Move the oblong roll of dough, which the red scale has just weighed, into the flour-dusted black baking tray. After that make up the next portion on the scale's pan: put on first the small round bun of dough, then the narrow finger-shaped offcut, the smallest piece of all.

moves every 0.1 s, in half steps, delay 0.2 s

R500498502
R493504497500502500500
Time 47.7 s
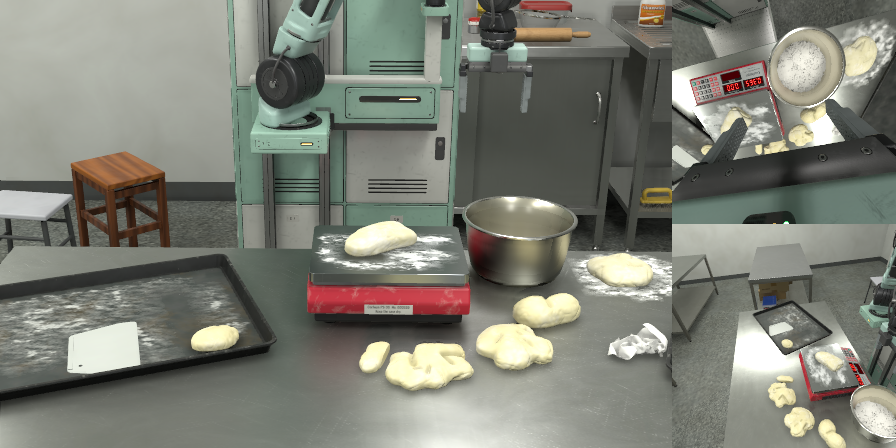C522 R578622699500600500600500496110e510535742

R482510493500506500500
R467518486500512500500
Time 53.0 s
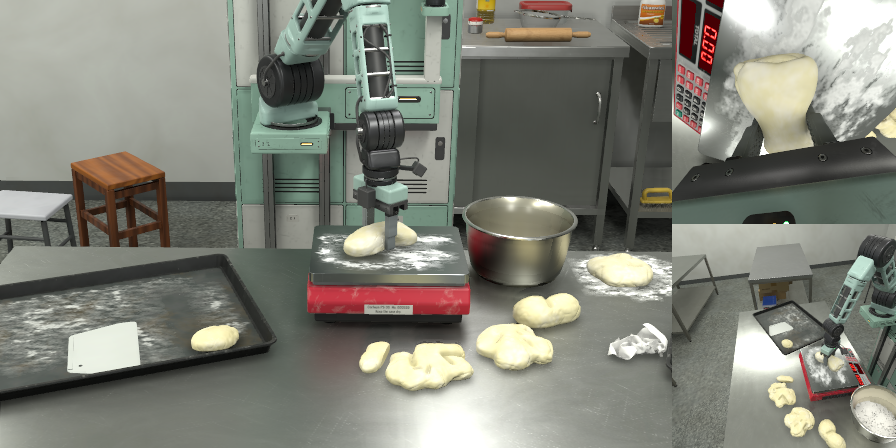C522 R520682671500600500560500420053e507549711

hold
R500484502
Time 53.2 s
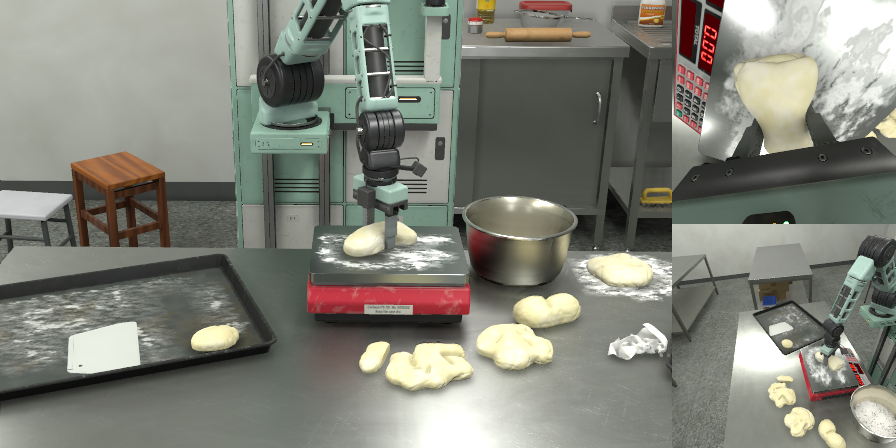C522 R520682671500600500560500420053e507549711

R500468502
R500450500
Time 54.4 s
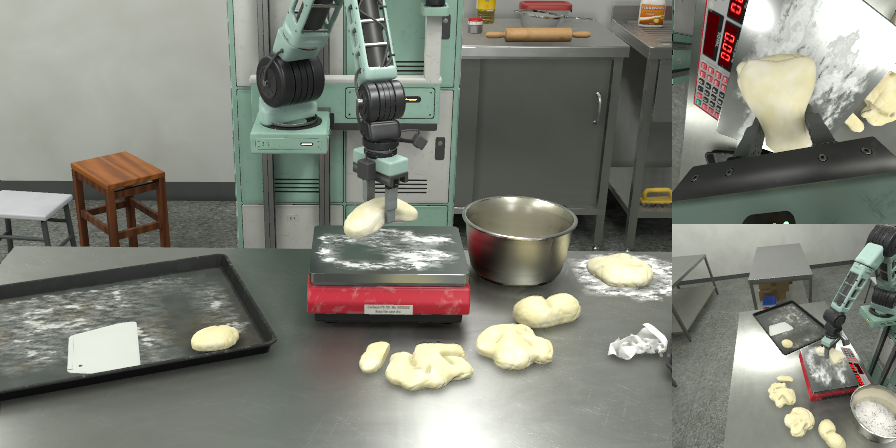C522 R520668671500600500560500420051e504541720

R470494502498502500500
R447492500
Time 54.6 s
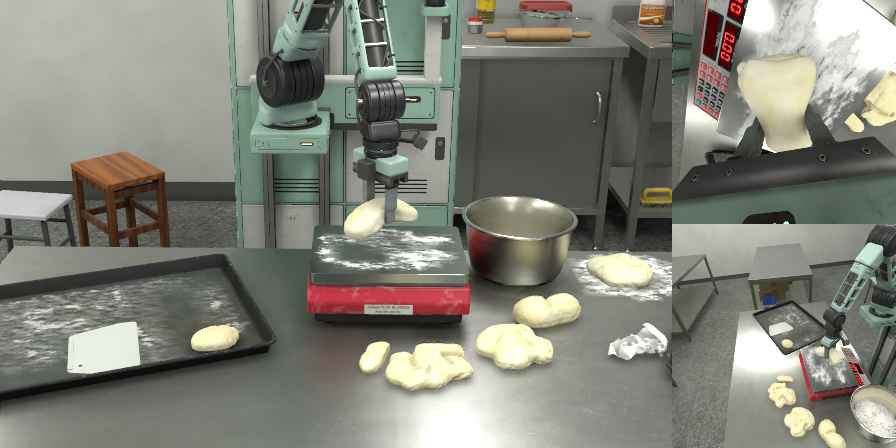C522 R520668671500600500560500420051e504541720

R431492501
R409492501500502500500
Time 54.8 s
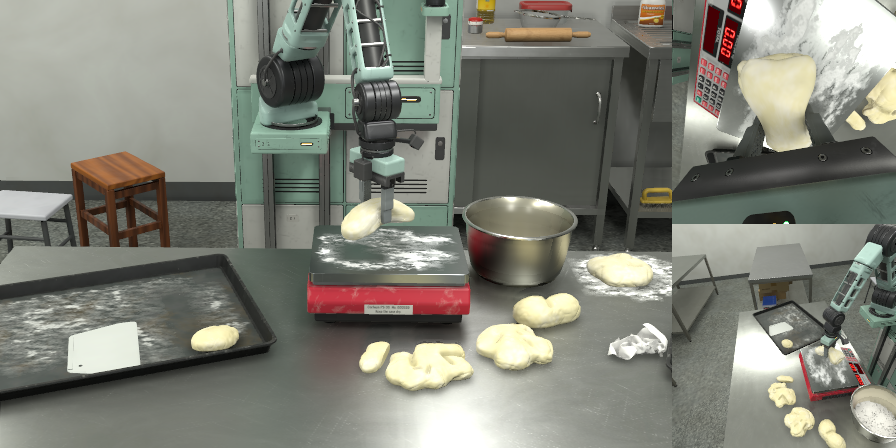C522 R516667671500600500560500420051e501540720

R394492502
R386494501500504500500
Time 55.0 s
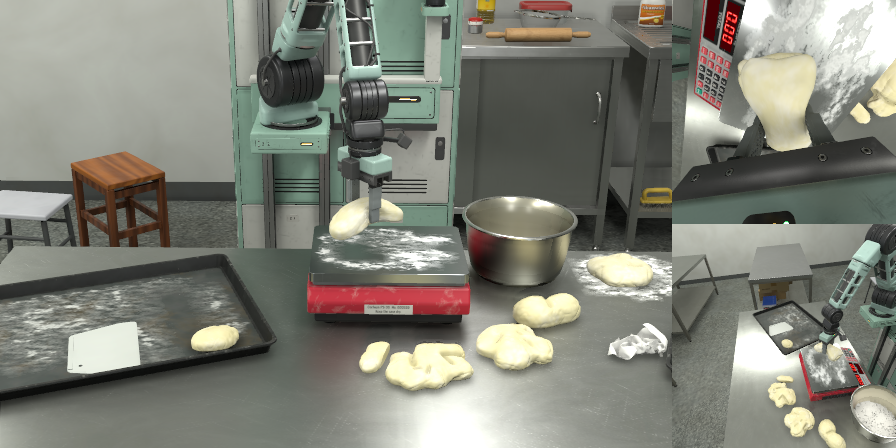C522 R508667671500600499559500420051e496539720

R384496499
R384500501500504500500
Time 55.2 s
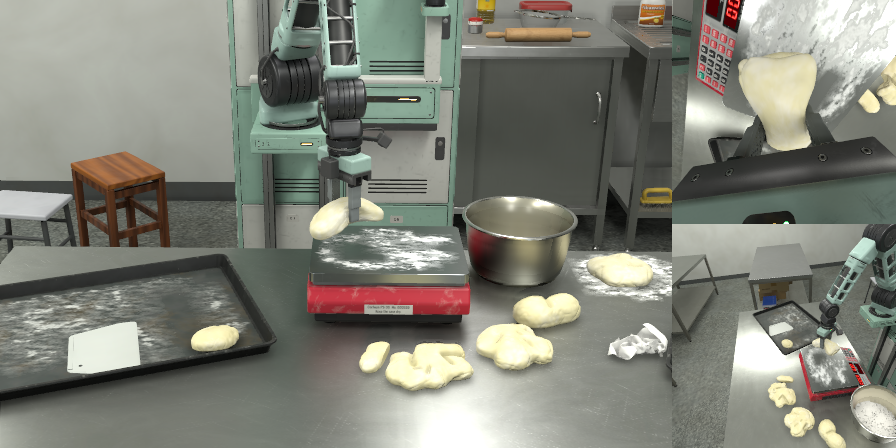C522 R497666671500600499559499419051e490538720

R384504499
R384510499500504502500
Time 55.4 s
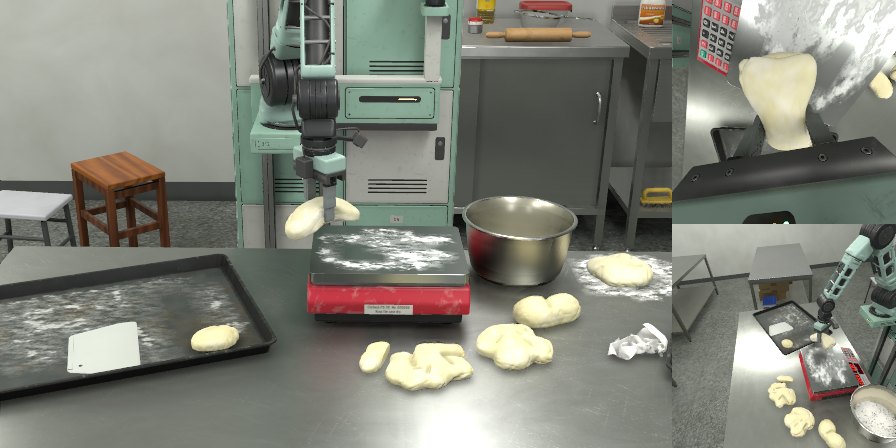C522 R485667671500600500558499418051e484537719

R386518501500504502500
R388524501
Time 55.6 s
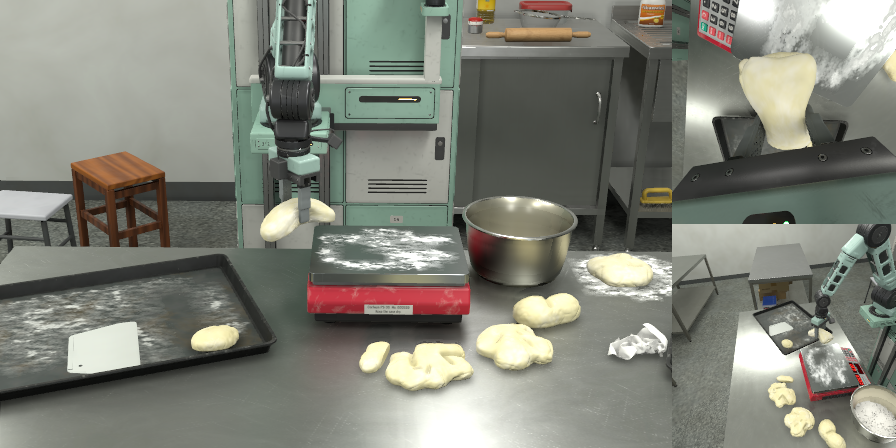C522 R473667670501600499557499418051e479538717

R390530500500502500500
R392538500500504500500
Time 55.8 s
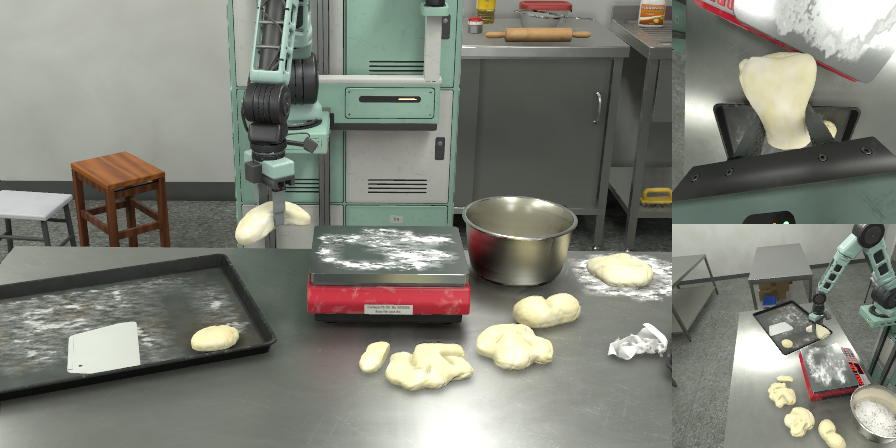C522 R461670671500600500556500417051e473540714

R396544501
R400552498
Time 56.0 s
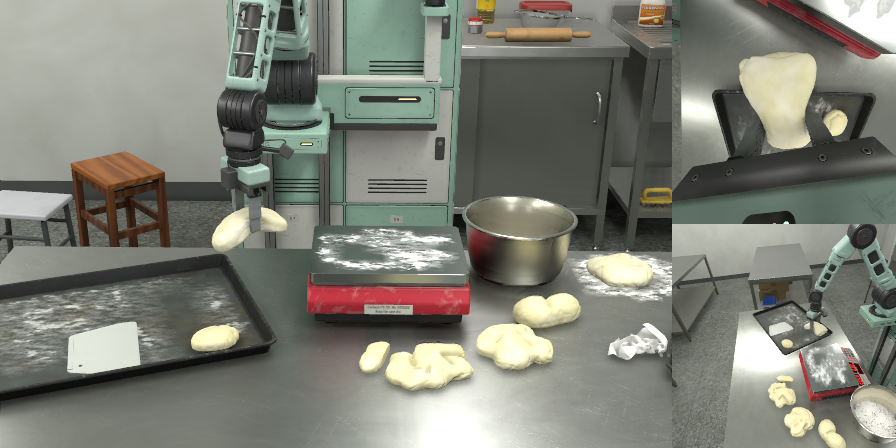C522 R453673670500600500555500417050e469541712

R404558500498502502500
R413566502
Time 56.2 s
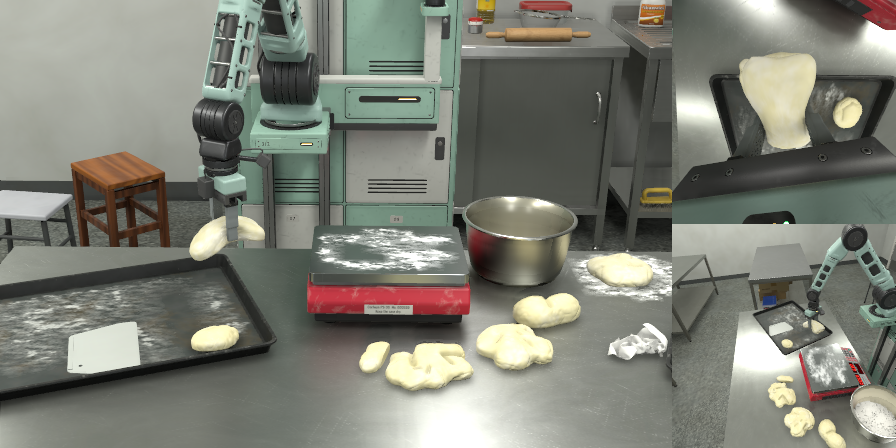C522 R439679670501600500554500416050e458547706

R423570502500502500500
R443570501500502500500
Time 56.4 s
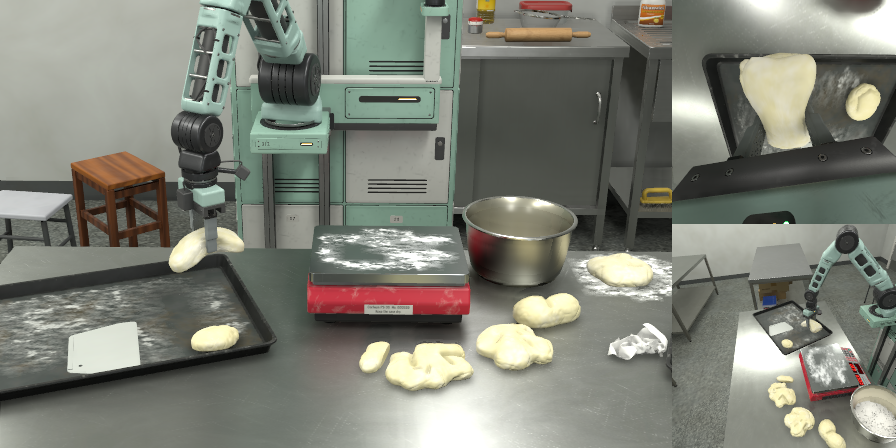C522 R429686670500600500553500415050e450553702

R465568500
R486560501
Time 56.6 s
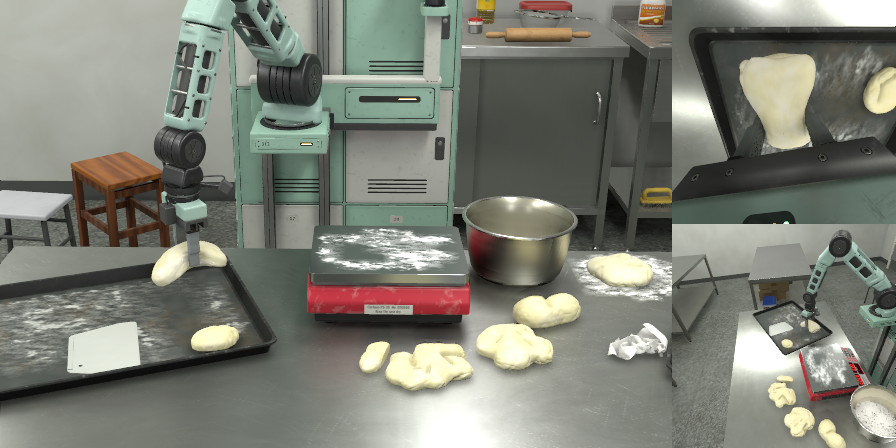C522 R422693670500600500553500415050e443559699

R496550503
R500534500
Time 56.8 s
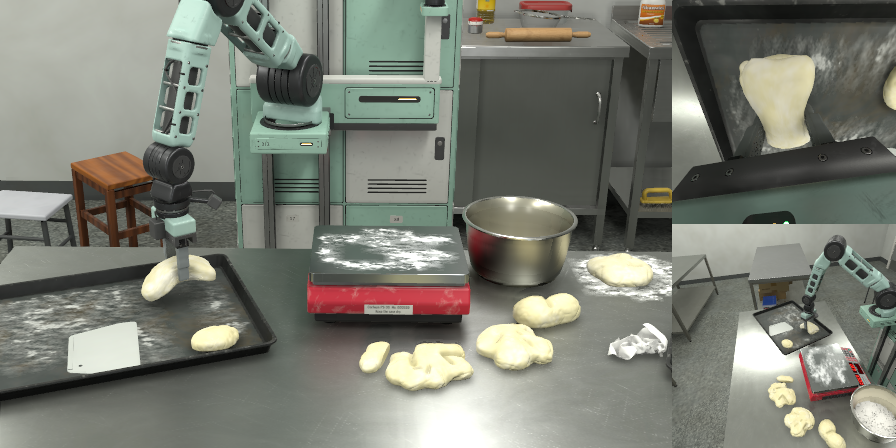C522 R419701670500600500553500415050e439565696

R502522502
R502508502
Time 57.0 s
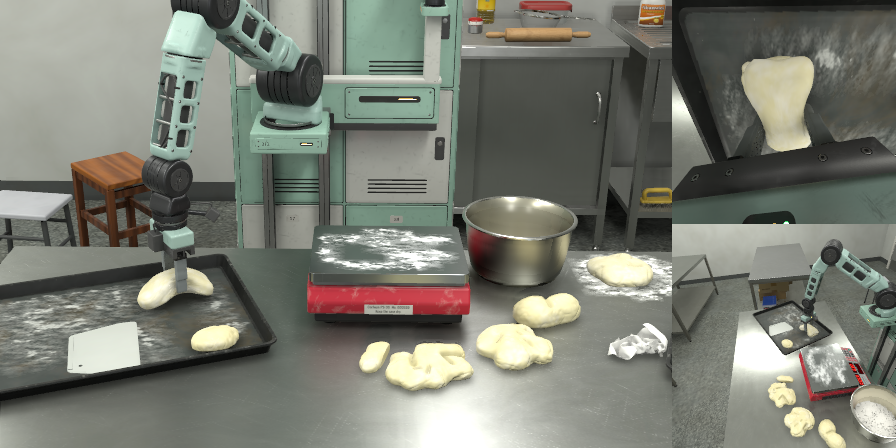C522 R418705670500600500553500415050e438566695

hold
hold
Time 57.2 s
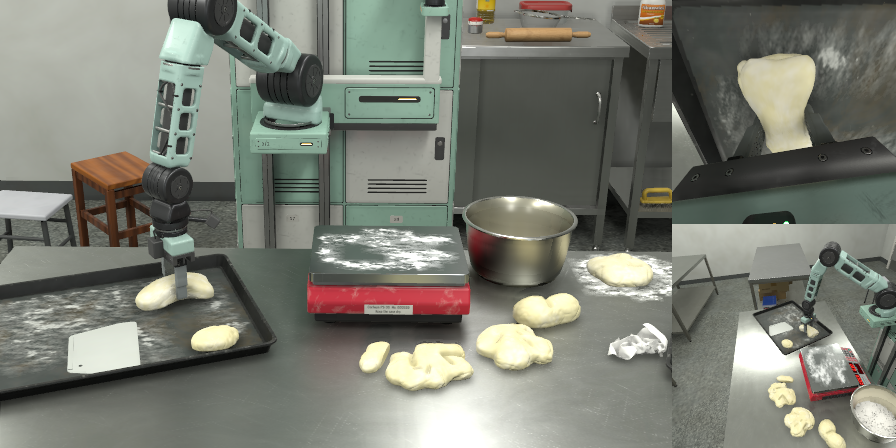C522 R418708670500600500553500415050e437569693

R502496502
hold
hold
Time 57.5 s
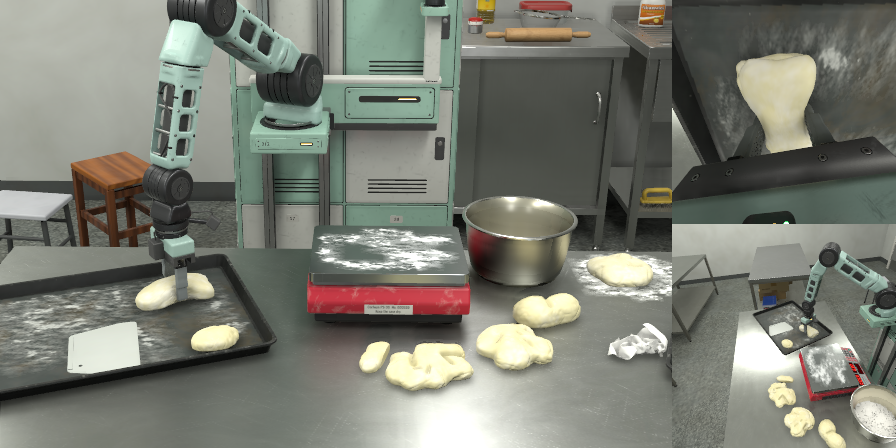C522 R418708670500600500553500415050e437569693

hold
R502496502
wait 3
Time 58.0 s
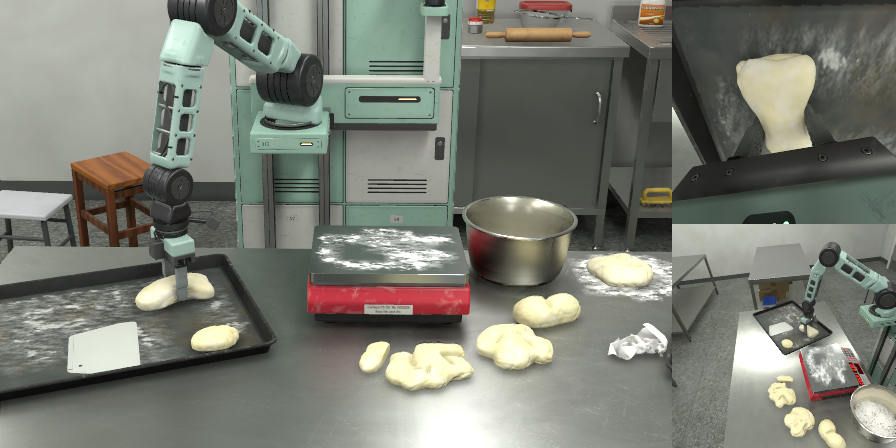C522 R418708670500600500553500415050e437569693

R500498502500500500533
hold
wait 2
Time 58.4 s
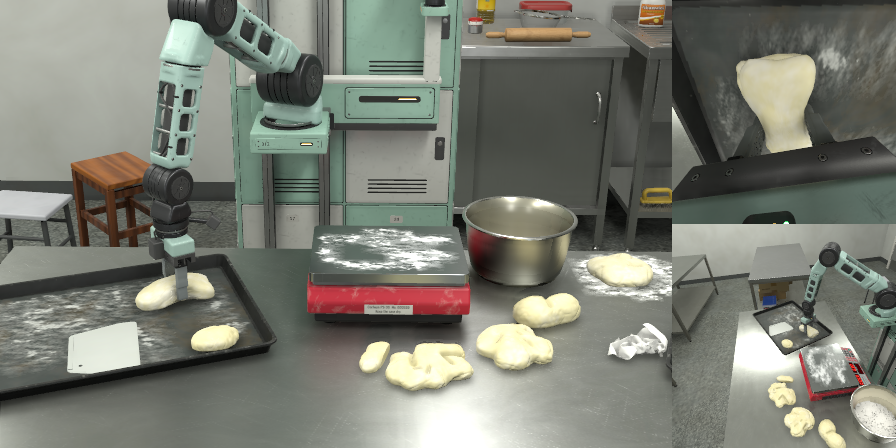C522 R418708670500600500553500415050e437569693

hold
hold
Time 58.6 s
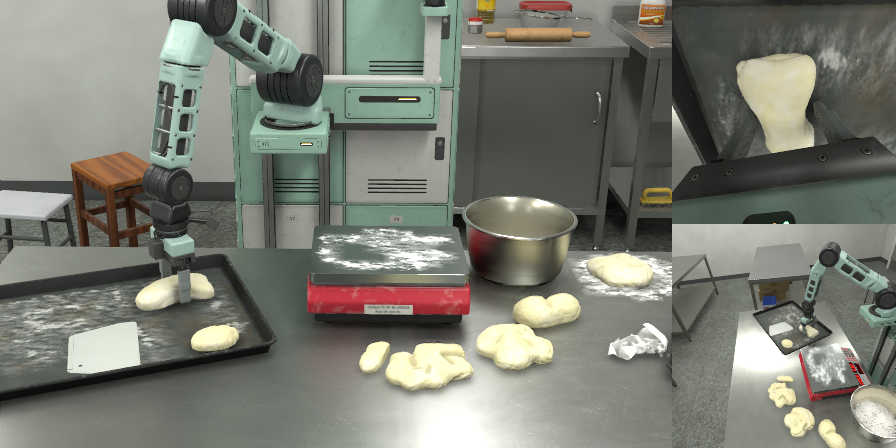C522 R418708670500600500553500415083e437569693

R502488502
R502472502
R502450502
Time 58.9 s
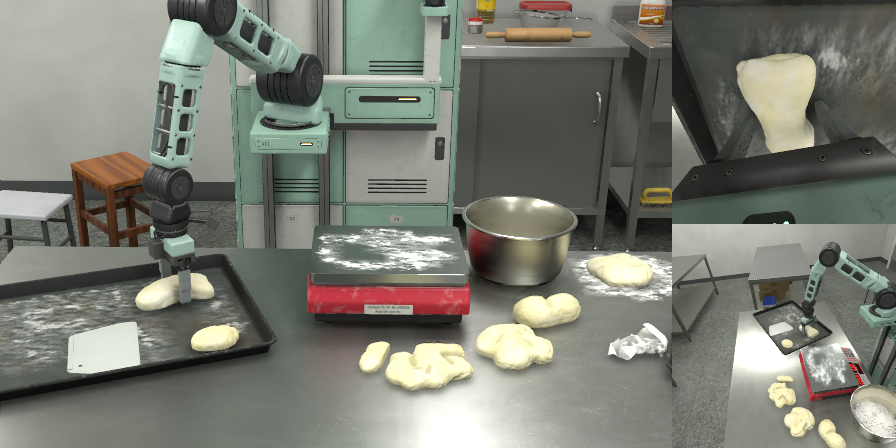C522 R418708670500600500553500415083e437568694

R504434497
R518424474
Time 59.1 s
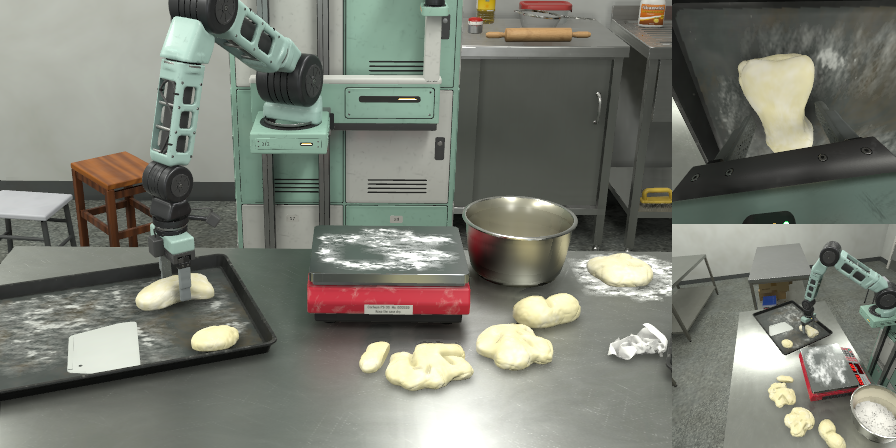C522 R418704670500600500553500415083e439565695

R533428449500500500503
R547450424500502500500
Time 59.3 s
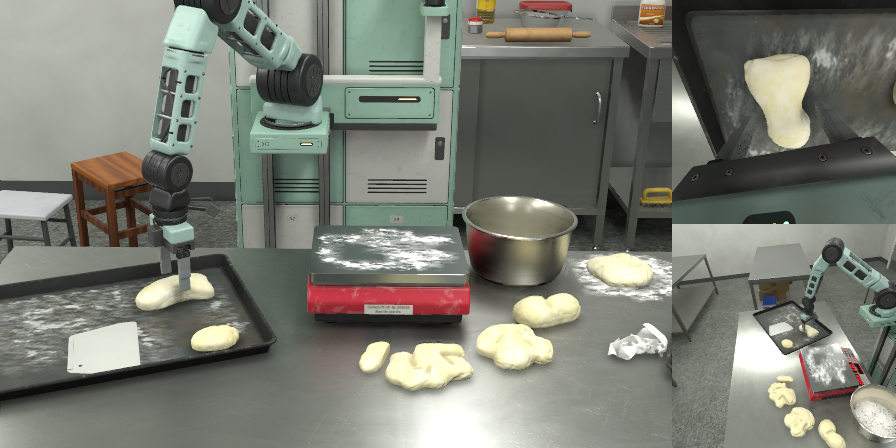C522 R419699670500600500553500415083e440562697

R553476413500502500506
R559498403
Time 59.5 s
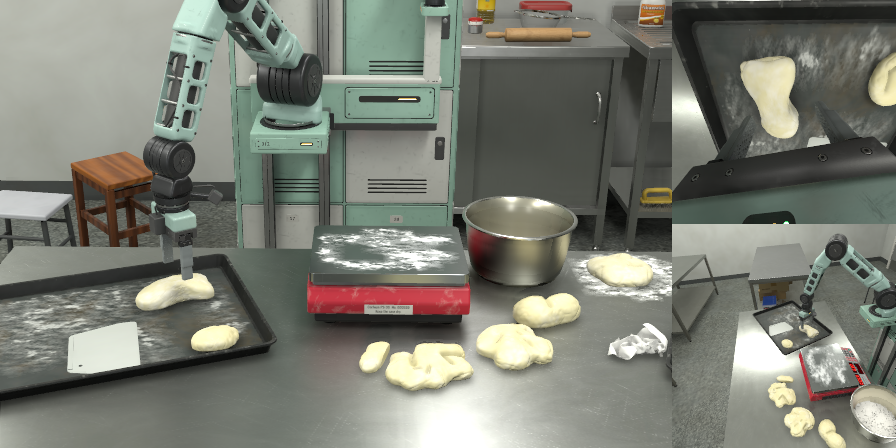C522 R423690663500600500553500415083e449558697

R559508403500502500508
R558516408
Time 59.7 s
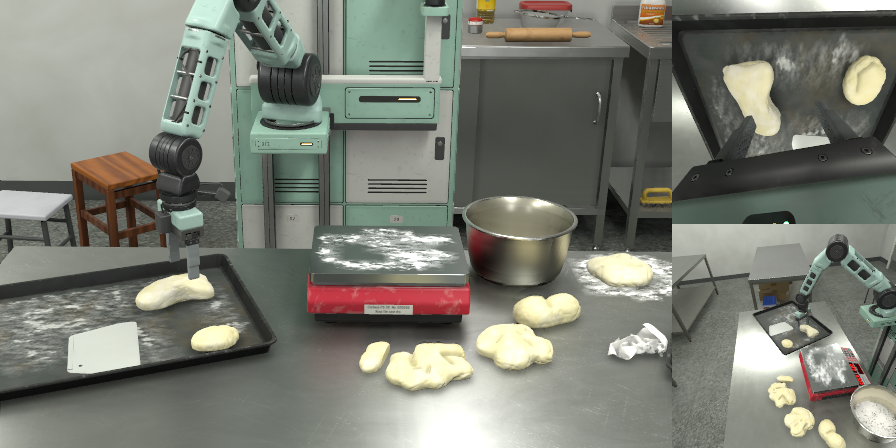C522 R428689653500600500552500415089e455560693

R553518415
R545518426
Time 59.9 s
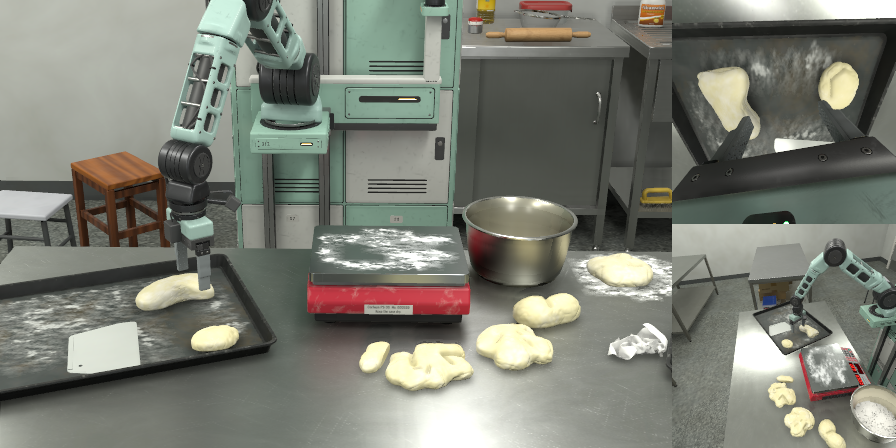C522 R434690643500600500551500414091e459565688

R536516440
R524514463
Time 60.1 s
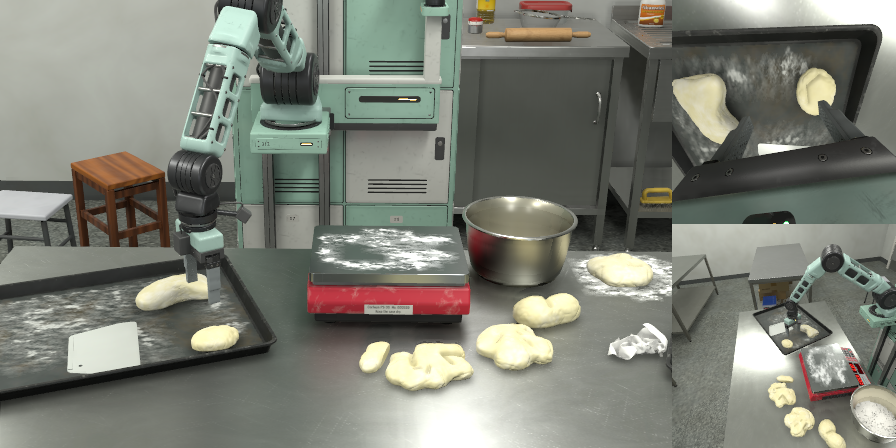C522 R438692637500600500551500414091e461567686

R514512479
R508506490
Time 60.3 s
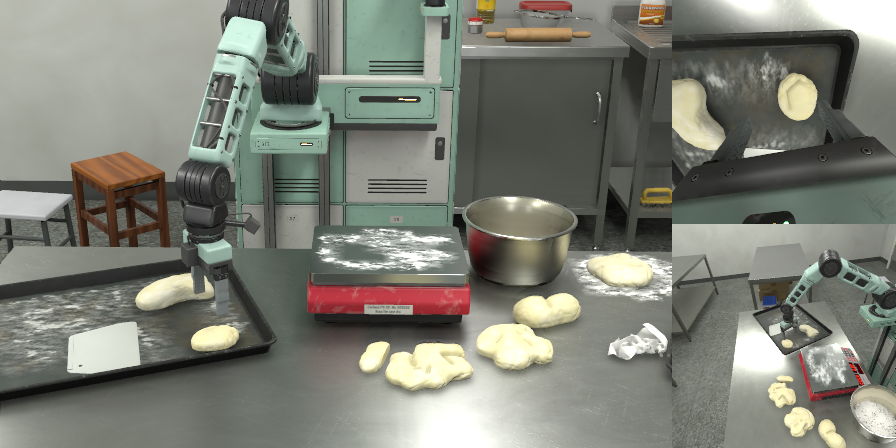C522 R442694629500600500551500414091e464573682

R504500497
hold
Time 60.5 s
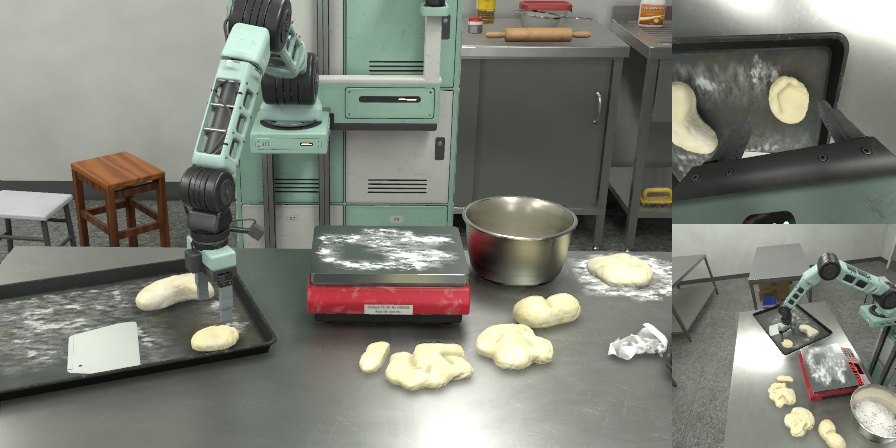C522 R443695627500600500551500414091e465575681

hold
hold
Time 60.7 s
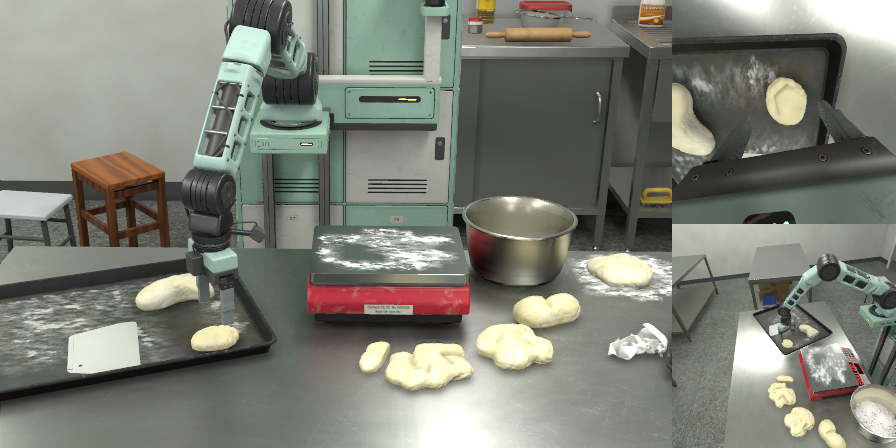C522 R444695627500600500551500414091e465574681

R498512498
R497526494
R497542496
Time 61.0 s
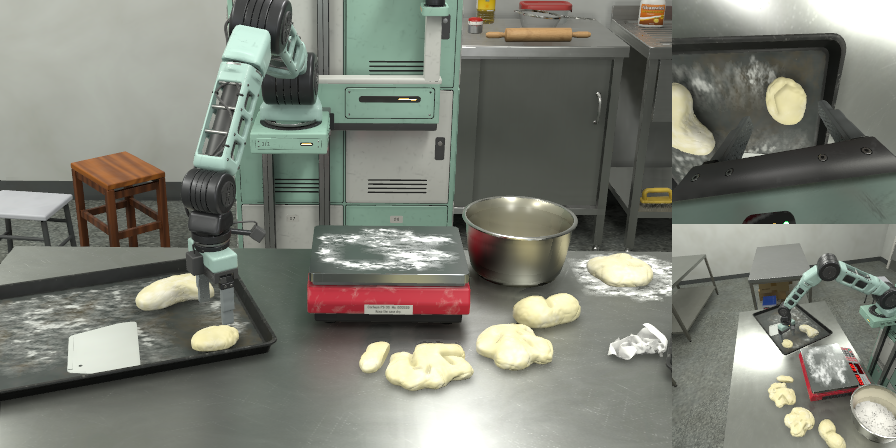C522 R443696626500600500551500414091e465575681

R500548500
R500548502
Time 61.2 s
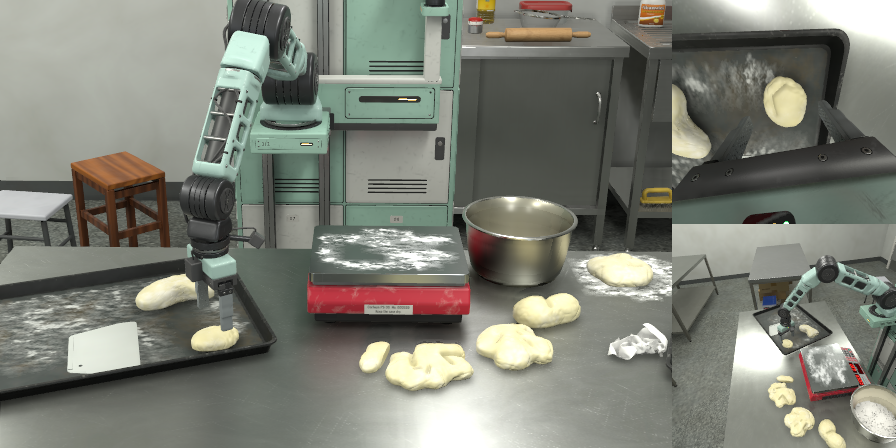C522 R443699626500600500551500414091e464577680

R502538502
R502526502498502500500
